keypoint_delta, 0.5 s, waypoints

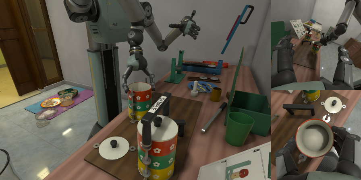R 8 258 586, 5 82 -56, -99 -2 -11, 96, tips 0 -61 145, 23 49 146, 0 53 146, -23 51 147. L 267 46 894, -43 7 -90, -87 -28 40, 126, tips 0 76 145, 23 -74 147, 0 -74 147, -23 -74 147. Camera 1107, -1 41 91, 100 2 0

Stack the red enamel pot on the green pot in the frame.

R500501500525500503475499498t500489501i500551485m500517501r500543490 L500500500500500500500500500
